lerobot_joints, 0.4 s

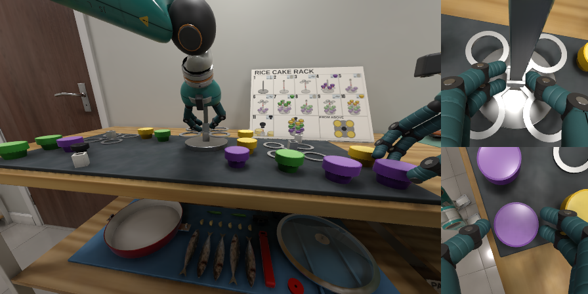R joints 126 120 -117 134 -74 49 -121, 371 -313 50, 23 39 -89, 87 -49 0, 55, tips 0 -36 145, 12 36 147, -12 36 147. L joints 118 40 -92 98 -126 69 0, 622 -12 74, 67 -7 -74, -11 -99 -1, 20, tips 0 20 146, 12 -17 147, -12 -17 147. Torso joints 416. Camera 193 -10 141, 95 -10 -30, -11 -99 0
{"right_j1.pos": 125.8, "right_j2.pos": 119.9, "right_j3.pos": -116.7, "right_j4.pos": 133.8, "right_j5.pos": -74.0, "right_j6.pos": 49.3, "right_j7.pos": -121.1, "right_grip.pos": 44, "right_thumb_x.pos": 0.0, "right_thumb_y.pos": -36.2, "right_thumb_z.pos": 145.3, "right_index_x.pos": 11.5, "right_index_y.pos": 36.4, "right_index_z.pos": 146.8, "right_middle_x.pos": -11.5, "right_middle_y.pos": 35.9, "right_middle_z.pos": 146.8, "left_j1.pos": 117.9, "left_j2.pos": 39.7, "left_j3.pos": -91.8, "left_j4.pos": 97.8, "left_j5.pos": -126.4, "left_j6.pos": 68.8, "left_j7.pos": 0.0, "left_grip.pos": 16, "left_thumb_x.pos": 0.0, "left_thumb_y.pos": 20.3, "left_thumb_z.pos": 145.6, "left_index_x.pos": 11.5, "left_index_y.pos": -17.2, "left_index_z.pos": 146.9, "left_middle_x.pos": -11.5, "left_middle_y.pos": -16.9, "left_middle_z.pos": 146.7, "t1.pos": 415.6}

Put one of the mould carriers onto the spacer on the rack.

{"right_j1.pos": 125.2, "right_j2.pos": 119.3, "right_j3.pos": -117.2, "right_j4.pos": 133.7, "right_j5.pos": -74.6, "right_j6.pos": 48.2, "right_j7.pos": -120.9, "right_grip.pos": 25, "right_thumb_x.pos": 0.0, "right_thumb_y.pos": -28.4, "right_thumb_z.pos": 145.3, "right_index_x.pos": 11.5, "right_index_y.pos": 28.6, "right_index_z.pos": 146.8, "right_middle_x.pos": -11.5, "right_middle_y.pos": 28.2, "right_middle_z.pos": 146.9, "left_j1.pos": 120.2, "left_j2.pos": 49.7, "left_j3.pos": -91.5, "left_j4.pos": 106.5, "left_j5.pos": -121.9, "left_j6.pos": 66.4, "left_j7.pos": -6.6, "left_grip.pos": 56, "left_thumb_x.pos": 0.0, "left_thumb_y.pos": 49.5, "left_thumb_z.pos": 145.0, "left_index_x.pos": 11.5, "left_index_y.pos": -43.0, "left_index_z.pos": 146.9, "left_middle_x.pos": -11.5, "left_middle_y.pos": -43.2, "left_middle_z.pos": 146.8, "t1.pos": 416.9}
